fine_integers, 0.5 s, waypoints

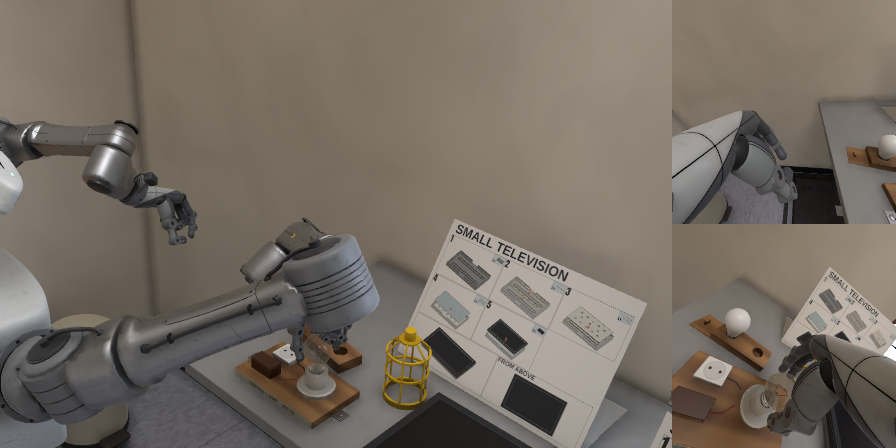R 574 -197 113, 0 -1 -100, 99 -12 0, 60, tips 12 12 134, 26 89 136, 6 89 136, -11 43 72. L 544 184 188, 19 -42 -89, -89 -45 3, 5, tips 17 -35 122, 19 -66 124, 7 -47 80, -11 -43 71. Camera -245 -1097 1010, 61 64 -46, 74 -67 4
57367,-19721,11331,23494,20752,-137,6035,1233,1248,13399,2576,8913,13573,630,8892,13587,-1058,4302,7154,54358,18442,18820,24038,-14630,5677,479,1716,-3527,12213,1856,-6598,12421,703,-4654,8010,-1118,-4307,7080

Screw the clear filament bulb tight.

57393,-19783,11423,17076,26312,125,6012,1219,1210,13400,2578,8960,13573,631,8876,13585,-1060,4301,7163,54370,18406,18816,24049,-14630,5669,429,1752,-3606,12236,1854,-6567,12417,699,-4665,8032,-1120,-4368,7039
